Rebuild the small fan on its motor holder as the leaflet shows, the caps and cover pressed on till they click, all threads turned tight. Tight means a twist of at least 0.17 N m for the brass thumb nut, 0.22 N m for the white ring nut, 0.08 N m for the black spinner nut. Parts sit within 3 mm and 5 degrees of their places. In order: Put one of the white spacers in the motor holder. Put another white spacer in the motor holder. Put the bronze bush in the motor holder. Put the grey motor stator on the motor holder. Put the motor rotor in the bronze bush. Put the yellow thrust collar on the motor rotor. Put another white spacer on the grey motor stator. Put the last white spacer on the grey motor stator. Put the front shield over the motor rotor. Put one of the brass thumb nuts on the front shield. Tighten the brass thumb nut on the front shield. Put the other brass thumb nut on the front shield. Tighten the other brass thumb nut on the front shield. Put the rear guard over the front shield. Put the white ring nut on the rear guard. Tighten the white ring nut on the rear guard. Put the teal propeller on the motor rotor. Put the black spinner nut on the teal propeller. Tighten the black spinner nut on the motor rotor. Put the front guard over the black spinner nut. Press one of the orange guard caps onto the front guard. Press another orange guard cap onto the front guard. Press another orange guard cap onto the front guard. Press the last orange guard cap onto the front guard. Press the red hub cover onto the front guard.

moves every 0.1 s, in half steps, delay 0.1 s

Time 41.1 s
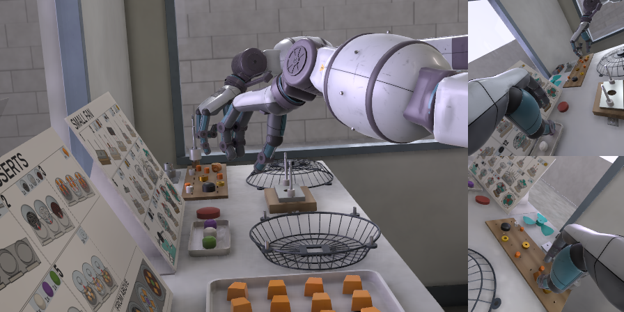C511 R483575662494599489411490455018t521531653i522585655m509554593e615525719 L503558541476594524566534433040t522472653i530412654m506412654e590528410

R504510510476558502500
R504514511476558500500
R504512510475556496500
R504512510475554496500
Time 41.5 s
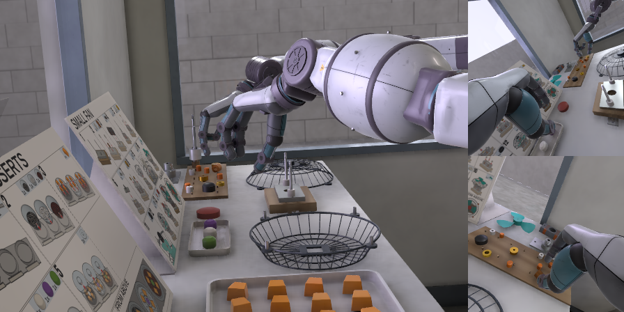C511 R483577663487596477401486496018t521531653i523585655m509554593e622525722 L503558540476594524566534433040t522472653i530412654m506412654e589528410

R504512510477554494500
R504512510476550492500
R503508508481540493500
R503506506485530494500e500498500
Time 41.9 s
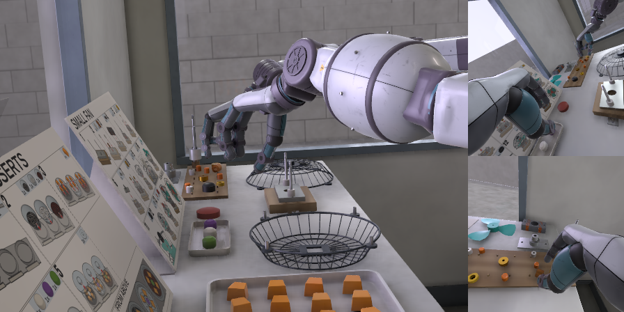C511 R484579665481592466406493534018t521531653i523585655m509554593e625526723 L503558540476594524566534433040t522472653i530412654m506412654e589528410

R500502502
R500502502498506498500
R500502500
hold
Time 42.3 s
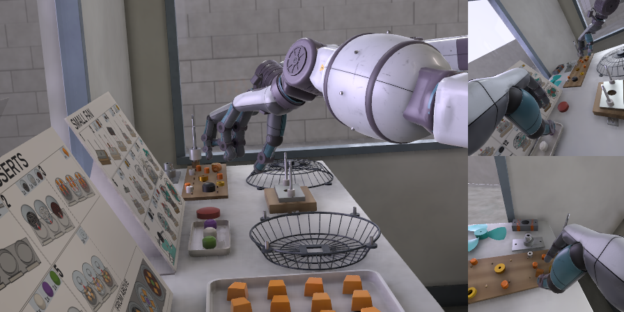C511 R484580665478590462411498546018t521531653i523585655m509554593e625526723 L503558540476594524566534433040t522472653i530412654m506412654e589528410

hold
R499510496
R497522492
R496528490
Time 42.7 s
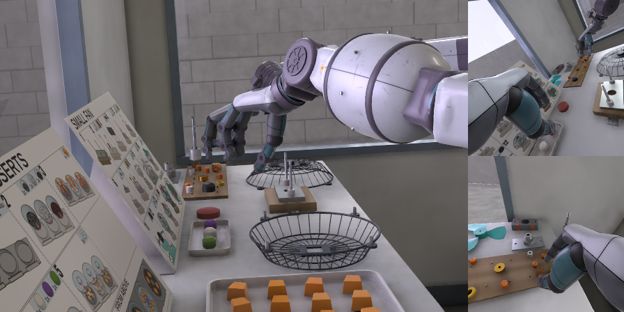C511 R484581665479590462411498546018t521531653i523585655m509554593e625526723 L503558540476594524566534433040t522472653i530412654m506412654e589528410

R494522491
R496520490
R496518490
R497512494
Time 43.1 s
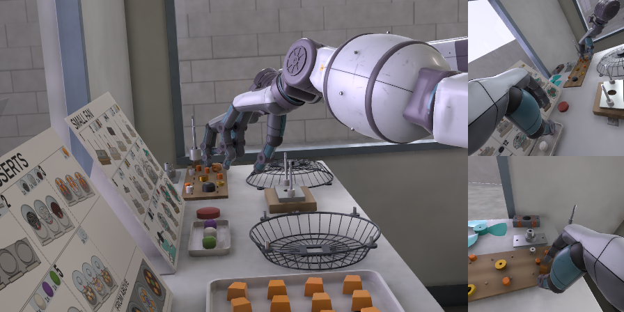C511 R483586663479590462411498546018t521531653i523585655m509554593e623528722 L503558540476594524566534433040t522472653i530412654m506412654e589528410

R498504498
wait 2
Rt500501500i501495500
Ri501494500
Ri501494500
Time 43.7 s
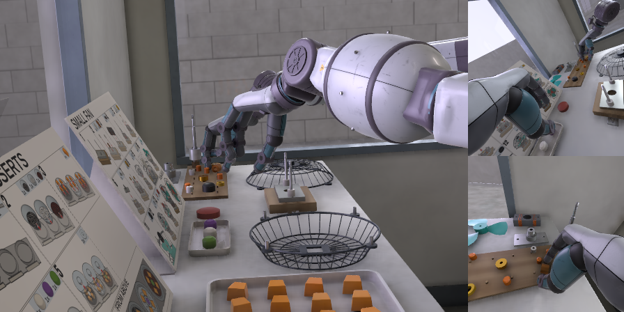C511 R483586663479590462411498546016t521531654i523581655m509554593e622529722 L503558540476594524566534433040t522472653i530412654m506412654e589528410

Ri501494500
Ri500494500
Ri500494500
Ri501494500
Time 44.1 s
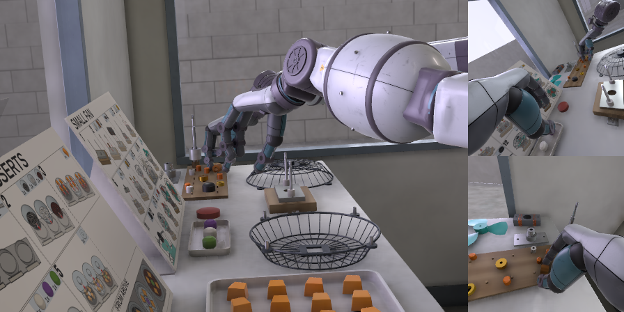C511 R483586663479590462411498546013t521531654i524574655m509554593e622529722 L503558540476594524566534433040t522472653i530412654m506412654e589528410

Ri501494500
Ri501494500
Rt500503500i500494500
Rt500507499i500496498m500500499
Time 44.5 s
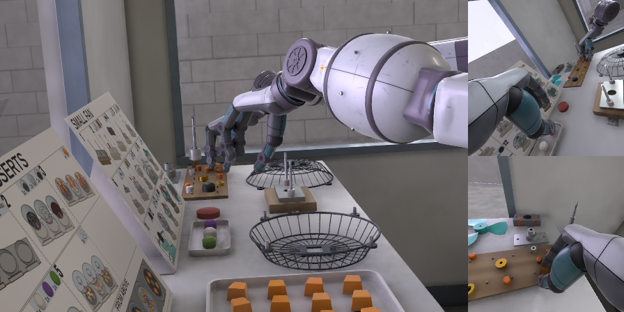C511 R483586663479590462411498546011t521531654i525569656m509554593e622529722 L503558540476594524566534433040t522472653i530412654m506412654e589528410

Rt500511498i501493497m500500496
Rt501513497i502492496
Rm500500496
Rm500500496
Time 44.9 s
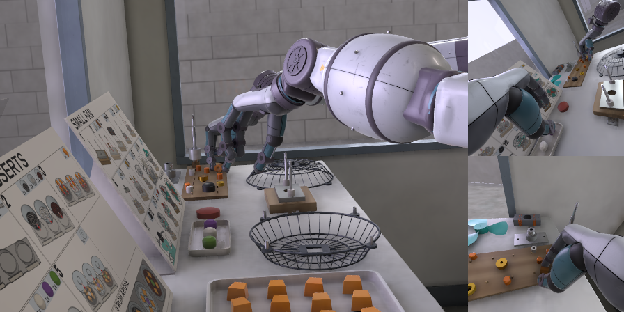C511 R483586663479590462411498546009t521532654i525568655m509554589e623529722 L503558540476594524566534433040t522472653i530412654m506412654e589528410

Rm500500496
Rm500500496
hold
Rm500500496
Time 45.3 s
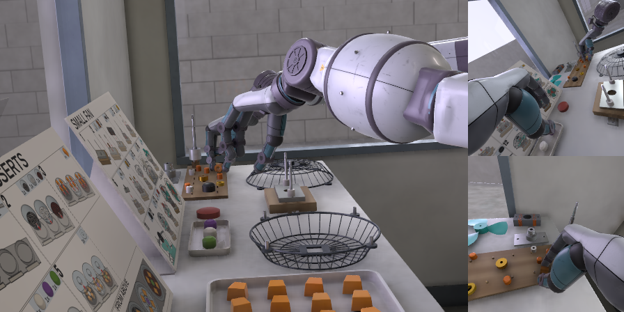C511 R483586663479590462411498546008t521533653i525569655m509555584e623529722 L503558540476594524566534433040t522472653i530412654m506412654e589528410

R500496500
R502472500508500499500m500500496
R508450501517500495500
R516448499536498488500t502510498m500501498e479470494
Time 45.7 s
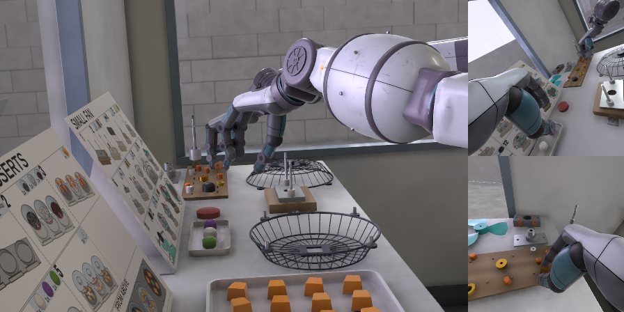C511 R483583663479591465411497546008t521534653i525569655m509555580e623528722 L503558541476594524566534433040t522472653i530412654m506412654e589528410

R526466500553496481500e463472486
R530480497563496477500e448474479
R530492499565498477500e441478474
R529496501565498475500
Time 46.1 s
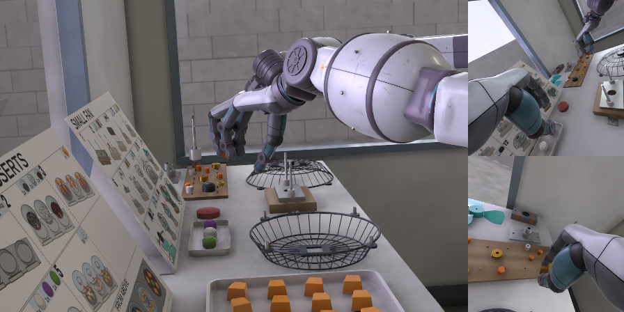C511 R490577665492600504410491542008t522534653i525569655m509555579e614522718 L503558540476594524566534433040t522472653i530412654m506412654e589528410

R531496501565496475500
R530500499564496473500
R532506498566498472500
R530516499564498473500e431490455
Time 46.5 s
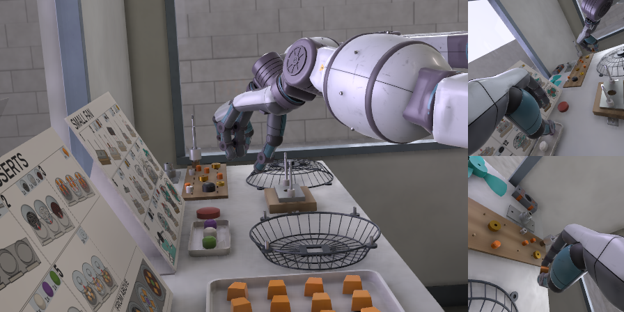C511 R497577667507589546407489536008t522534653i525569655m509555579e602520712 L503558540476594524566534433040t522472653i530412654m506412654e589528410

R529526501561498475500e438494456
R519542503542500483500e453506465
R511558502523500490500e472520478
R504552501
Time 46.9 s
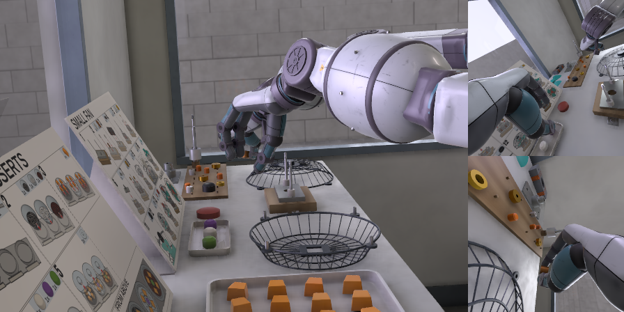C511 R501582669516571569406490532008t522534653i525569655m509555579e595520706 L503558540476594524566534433040t522472653i530412654m506412654e589528410

R502536500
R500516498
hold
hold
